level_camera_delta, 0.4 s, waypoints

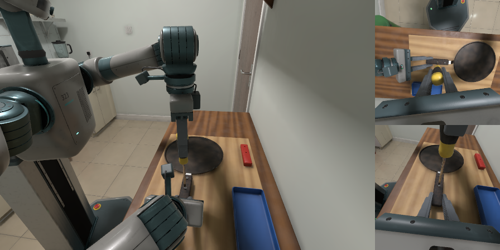R -23 455 346, 10 71 70, 99 0 -15, 29. L -20 291 388, 0 100 0, -7 0 100, 29. Base. Camera 505, -1 49 87, 100 2 0

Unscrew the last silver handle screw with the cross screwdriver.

R499500499499500500471 L502502502499602500471 B500500500
